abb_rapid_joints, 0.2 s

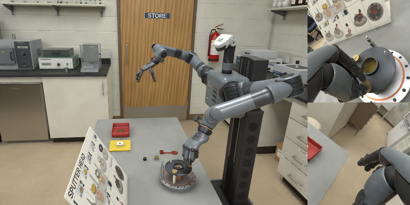R joints 72 101 -50 111 -88 71 -147, 521 -272 291, 0 -1 -100, 100 0 0, 96, tips 17 -13 122, 29 106 123, 6 107 125, -18 107 121. L joints 75 139 -96 129 -109 41 -127, 376 469 103, 1 0 -100, -84 -54 -1, 5, tips 16 -36 124, 24 -57 125, 6 -58 125, -13 -40 67. Torso joints 557. Base. Camera 635 1343 681, -10 -94 -33, -99 10 2
T_ROB_R: MoveAbsJ [72.1,100.8,-50.2,110.5,-88.4,71.1,-147.1], vmax, fine, tool0;
T_ROB_R: g_MoveTo 96.0;
T_ROB_R: Set_thumb [16.8,-12.7,121.9];
T_ROB_R: Set_index [29.1,106.0,123.5];
T_ROB_R: Set_middle [5.6,107.0,124.6];
T_ROB_R: Set_ring [-18.0,106.8,121.1];
T_ROB_L: MoveAbsJ [75.4,138.6,-95.9,129.0,-108.5,41.4,-127.0], vmax, fine, tool0;
T_ROB_L: g_MoveTo 5.2;
T_ROB_L: Set_thumb [16.4,-35.9,123.9];
T_ROB_L: Set_index [24.4,-57.4,125.2];
T_ROB_L: Set_middle [5.6,-57.6,124.7];
T_ROB_L: Set_ring [-13.1,-40.4,66.7];
Set_torso [557.1];
Set_base [0.0,0.0,0.0];

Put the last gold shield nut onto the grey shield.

T_ROB_R: MoveAbsJ [72.1,100.7,-50.2,110.6,-88.5,71.1,-147.0], vmax, fine, tool0;
T_ROB_L: MoveAbsJ [75.9,139.2,-93.5,129.7,-107.6,44.7,-125.4], vmax, fine, tool0;
T_ROB_L: g_MoveTo 18.7;
T_ROB_L: Set_thumb [16.9,-26.8,123.9];
T_ROB_L: Set_index [25.4,-66.9,125.2];
T_ROB_L: Set_middle [5.6,-66.7,124.7];
T_ROB_L: Set_ring [-13.2,-40.3,66.6];
Set_base [0.2,0.0,0.0];
